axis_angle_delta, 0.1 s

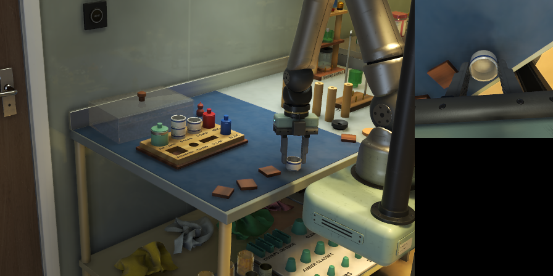R 332 -25 30, -8 6 -99, -61 -79 0, 41. Camera -627 1219 738, 66 -64 -39, -68 -73 3

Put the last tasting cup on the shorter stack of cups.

position: 0.1 0.0 0.7; gripper: 3.7
